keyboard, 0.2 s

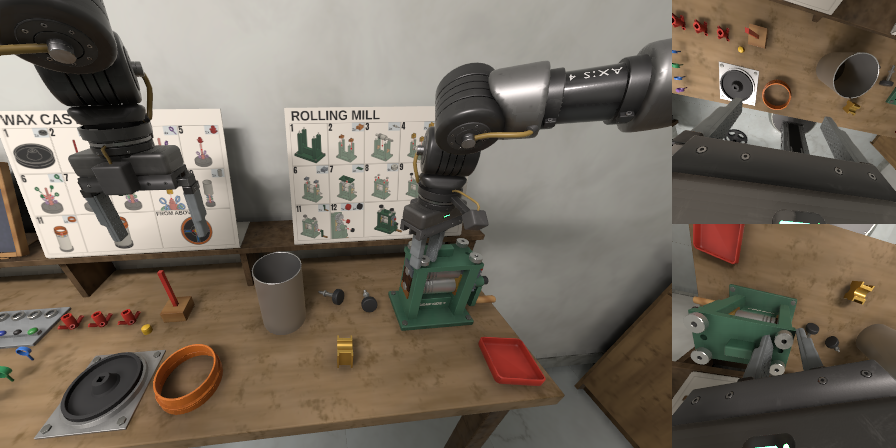R 173 313 387, 0 100 0, -86 0 -51, 34. L -267 205 322, 0 100 0, 100 0 10, 110. Base. Camera 498, 0 52 85, 100 0 0

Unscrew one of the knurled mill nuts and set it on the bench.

R> e26
